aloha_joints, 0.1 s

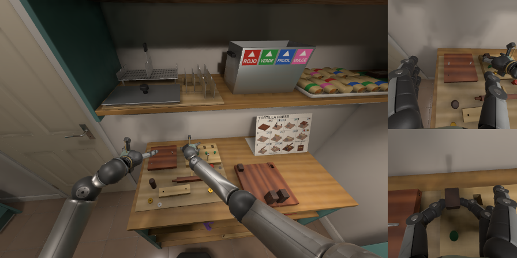R joints 36 -8 -44 46 14 -38 120, 762 39 72, 76 9 -65, 11 -99 0, 22, tips 0 -20 144, 23 84 143, 0 20 146, -23 78 145. L joints -5 26 3 132 -38 -65 146, 558 270 275, 82 1 -58, 1 -100 0, 126, tips 0 76 145, 23 -74 147, 0 -74 147, -23 -74 147. Torso joints 922. Base. Head 0 41. Camera 139 2 797, 75 0 -66, 0 -100 0
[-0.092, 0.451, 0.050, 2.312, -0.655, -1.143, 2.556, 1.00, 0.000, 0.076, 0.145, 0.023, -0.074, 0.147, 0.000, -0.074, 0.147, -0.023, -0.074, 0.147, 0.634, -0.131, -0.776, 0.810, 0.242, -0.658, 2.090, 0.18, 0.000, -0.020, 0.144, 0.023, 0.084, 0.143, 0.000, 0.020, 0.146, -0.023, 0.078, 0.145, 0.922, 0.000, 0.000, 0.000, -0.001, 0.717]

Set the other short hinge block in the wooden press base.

[-0.091, 0.450, 0.051, 2.313, -0.659, -1.144, 2.557, 1.00, 0.000, 0.076, 0.145, 0.023, -0.074, 0.147, 0.000, -0.074, 0.147, -0.023, -0.074, 0.147, 0.627, -0.111, -0.780, 0.881, 0.241, -0.711, 2.085, 0.06, 0.000, 0.010, 0.129, 0.023, 0.082, 0.144, 0.000, -0.026, 0.116, -0.023, 0.078, 0.145, 0.922, 0.000, 0.000, 0.000, -0.001, 0.717]
